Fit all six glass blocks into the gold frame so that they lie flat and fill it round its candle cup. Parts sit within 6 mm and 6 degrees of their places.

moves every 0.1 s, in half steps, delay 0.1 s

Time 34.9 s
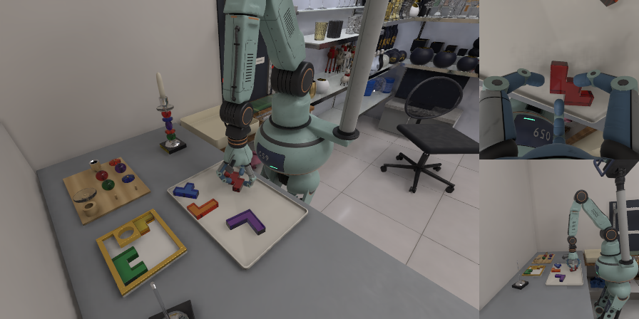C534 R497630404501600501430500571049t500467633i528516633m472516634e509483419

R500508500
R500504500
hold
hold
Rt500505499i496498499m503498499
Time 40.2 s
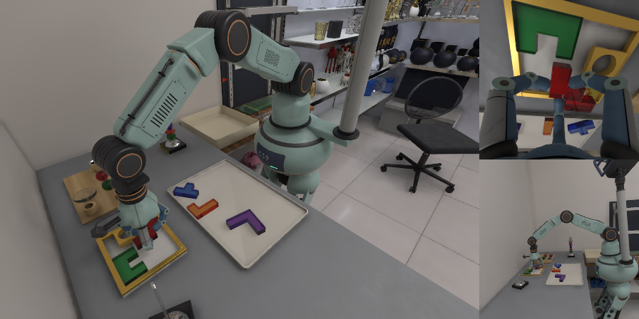C534 R439624346497600503461496592031t500477632i522512633m480511632e490517399

R498508499
R500508500
R501510498
R500510500
R500508500
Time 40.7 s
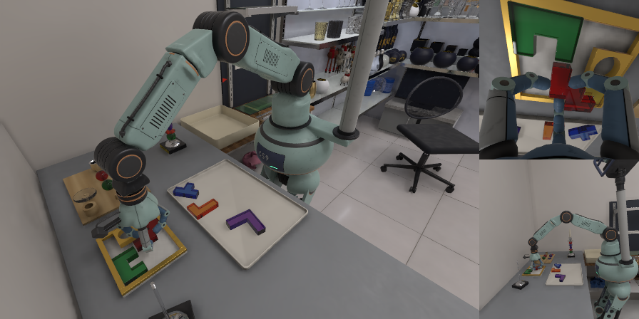C534 R438627345498600501461498592031t500477632i522512633m480511632e489518399

R500508500t500513492i477487482
R500508500
R500508500
R500508500
R500508500
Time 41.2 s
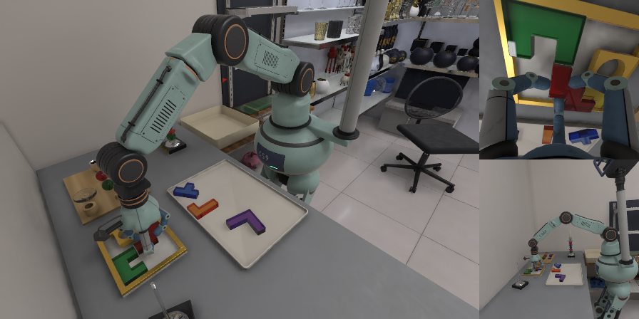C534 R438630345498600501461498592031t500477632i522512633m480511632e488519399

R499506502
R499504504
hold
hold
hold
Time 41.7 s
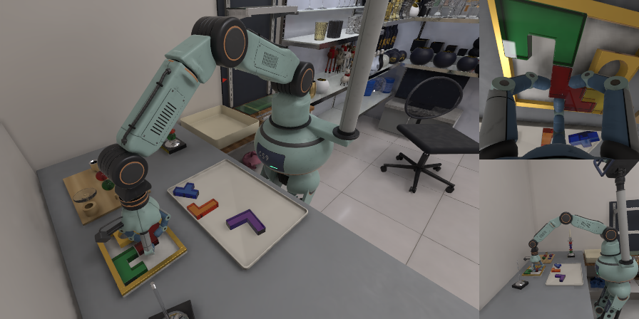C534 R438631346498600501461498592031t500477632i522511633m480511632e488520399

R500500500t500507496i487493492m511496494
Rt500499500i499500500m501500500
Rt500498500i502501500m498501500
Rt500496500i504502500m496502500
Rt500494501i504503500m495503500
Ri504503500m496503500
Ri501502499
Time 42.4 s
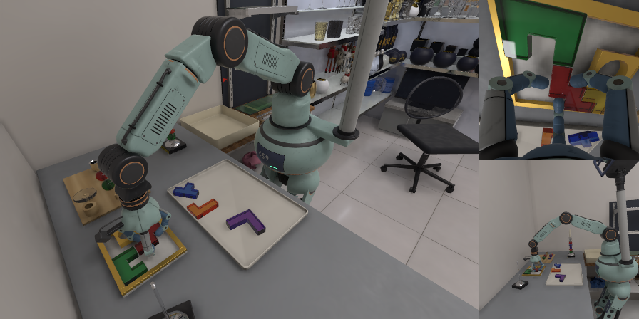C534 R438631346498600501461498592040t500472632i526514633m476513633e488520399

hold
hold
Ri499500500
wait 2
R500488500t500499500i501501500m498501500
R503476503499500502500
R518466516491494508500
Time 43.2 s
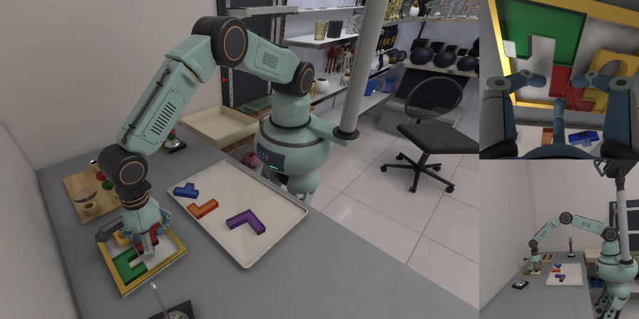C534 R438628346497600501461498592045t500470633i526515632m474515633e489518399

R538460534483484514500
R558456552482464518500
R568460561488448519500
R572478562499438510500
R570500562513434499500
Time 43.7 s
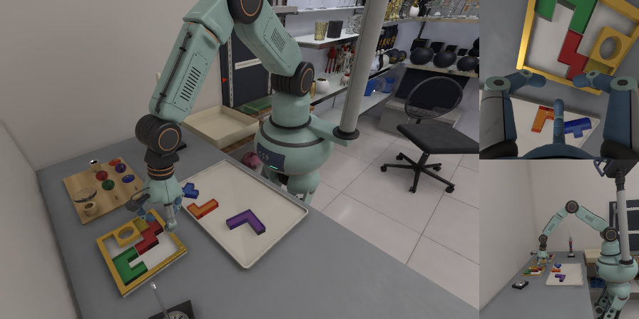C534 R451619357486598486435502576046t500469633i527516632m473515633e500493412

R564518558522444490500
R558526550526462482500
R542526535521478483500
R522520519511490491500
R508510509
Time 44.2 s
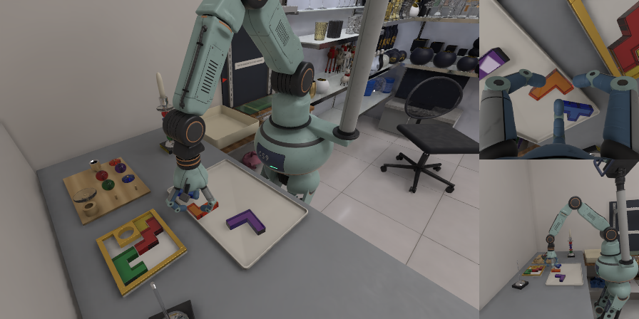C534 R466623370499600499411499546046t500469633i527516632m473515633e501493411

hold
hold
R500500500501500498500
hold
hold
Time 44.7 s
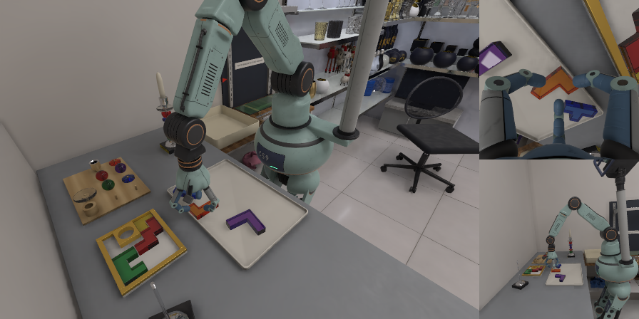C534 R467624371500600500411500545046t500469633i527516632m473515633e501493411

R500514500
R499528502502502501500
R499530502
R500522500500500500500
R500514500
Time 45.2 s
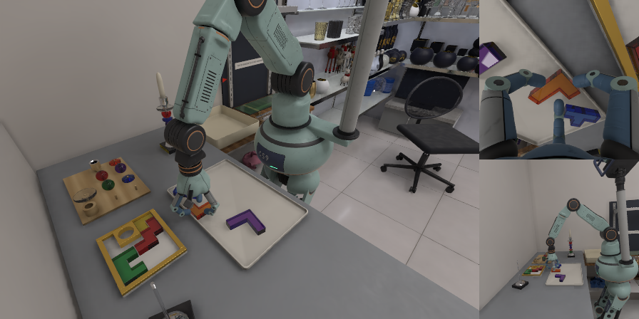C534 R467629371500600501411500546046t500469633i527516632m473515633e499496409

R500508500
hold
hold
hold
Rt500503500i496497500m505498500
hold
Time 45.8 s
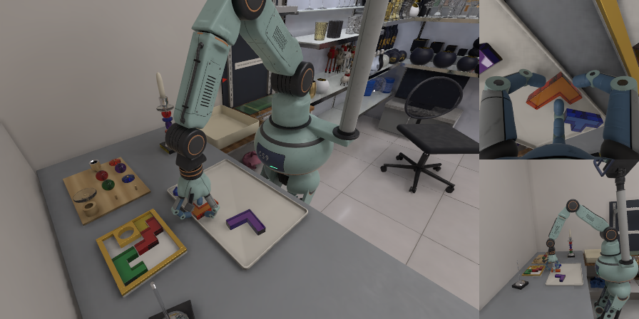C534 R467631371500600501411500545045t500470633i526515632m473515633e499497409

Rt500505500i496497500
Rt500506500i496498500m504497500
Ri496498500m504497500
Rt500504500i496498500m504497500
Rt500498500i499500500m501500500
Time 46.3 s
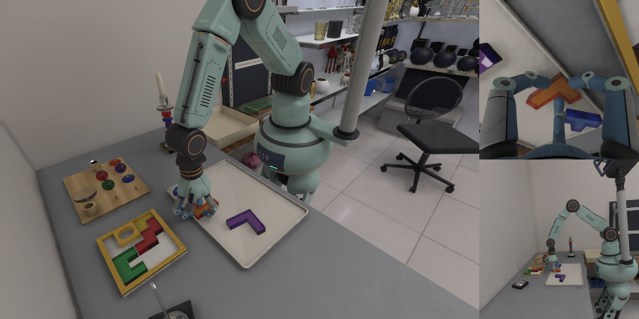C534 R467631371500600501411500545032t500477633i521512633m479512633e499497409

Rt500504497i492495495m509495495
Rt500511492i484491488m516491488
Rt500516490i478488483m522488483
hold
hold
R500490500i479489484
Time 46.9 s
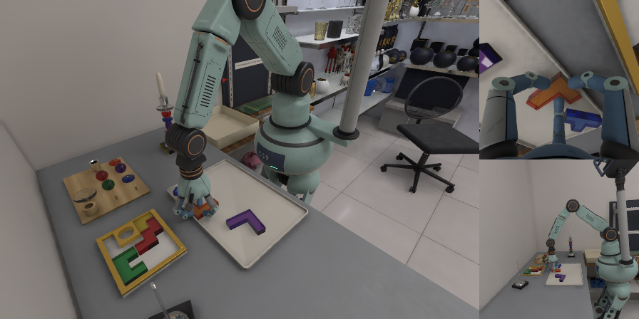C534 R467631371500600501411500545031t500477632i521511632m479512633e499497409

R500478500499498502500
R499460496496490505500
R498448493491480508500
R494446486488462511500
R488452476489446516500
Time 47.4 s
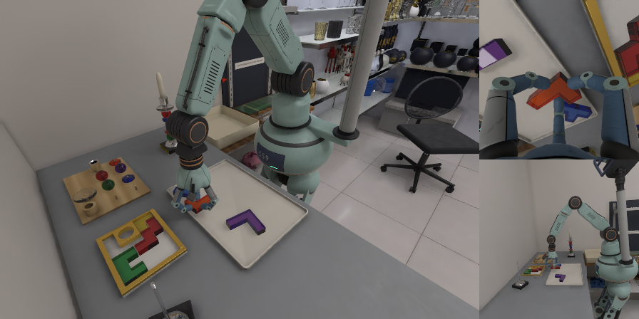C534 R465619369494600493403495525031t500477632i520511632m479512633e504490414

R485462466494438515500
R484470462499434512500
R481478459503432511500
R477486456505432510500
R476494454506434508500
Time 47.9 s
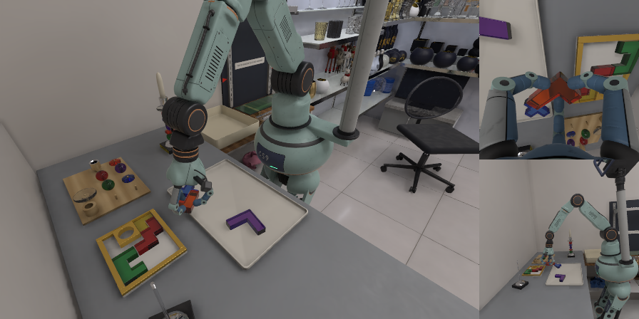C534 R460613358489599488408485464031t500477632i520511632m479512633e505489413

R475504449509434505500
R474514447514434502500i479490485
R474524445517434499500
R475532449518442495500
R479538457517454492500
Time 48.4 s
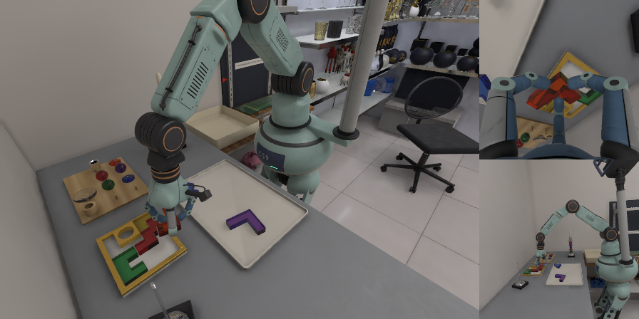C534 R454618345494600497440494420031t500477632i520511632m479512633e499503402

R486534471512470495500
R494524486505486497500
R499512496502496499500
hold
hold
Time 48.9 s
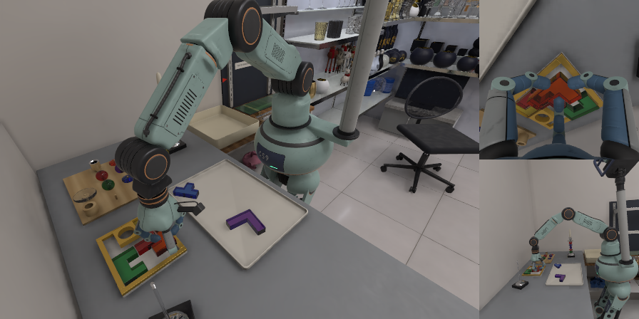C534 R452623341498600503452501412031t500477632i520511632m479512633e496512397

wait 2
R500500500499502502500i478491485m522487482
R502504499499504504500
R503508497499504504500
R501508498
R500508500
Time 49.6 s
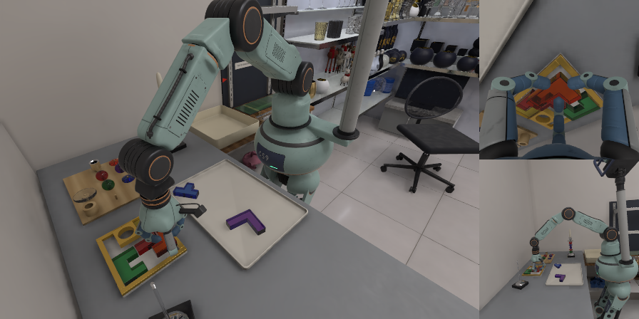C534 R453625341496600502450499414031t500477632i520511632m479511633e497512397

R500508500
R500508500
R500508500
R500508500
R499508502
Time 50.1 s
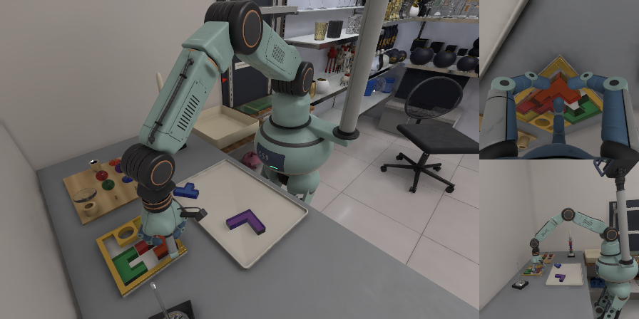C534 R453627341496600502450499414031t500477632i520511632m479511633e496513396

R500508500
R500508500
R502508501
R503506503i479492486m523487481
R504504501500498500500
